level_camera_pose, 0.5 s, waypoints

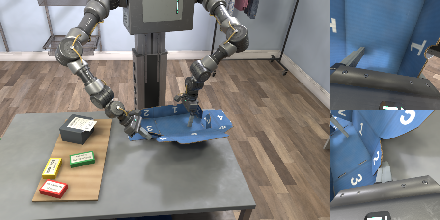R -48 841 977, 74 67 -9, -11 0 -99, 0. L 142 862 1162, -12 99 -6, -27 2 96, 110. Base. Camera 876, 2 57 82, 100 -4 0
R488710494574567491489500401000 L535715540488599494473502596110 B500500500

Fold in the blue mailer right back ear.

R501705510573568490486500401000 L536718540486599496473500596110 B500500501
